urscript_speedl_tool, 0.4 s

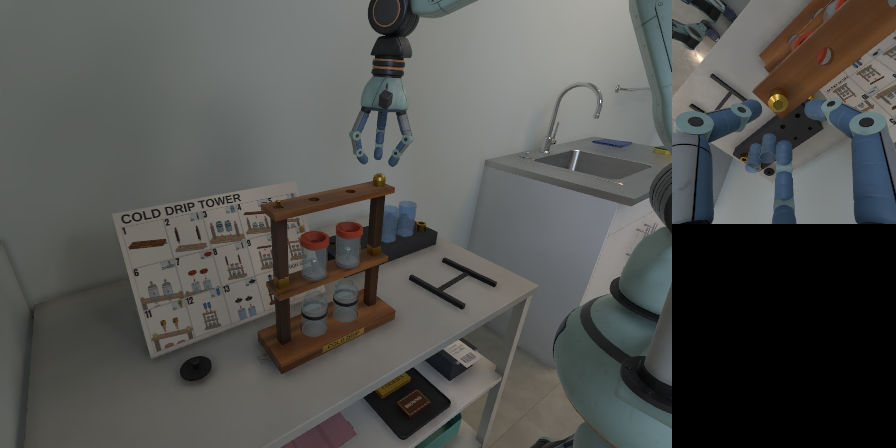R 90 184 723, -4 100 -3, -80 -1 60, 47, tips 0 -32 147, 27 15 147, -27 16 146. Base. Camera 568, 1 42 91, 100 -3 0

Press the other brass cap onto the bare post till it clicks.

speedl(in_tool([-0.038, 0.137, 0.011, 0.00, 0.12, -0.51]), a=5)
rq_move(58)
set_thumb([0.000, -0.046, 0.001])
set_index([0.040, 0.024, 0.000])
set_middle([-0.040, 0.024, 0.000])
set_base([0.000, 0.000, 0.000])
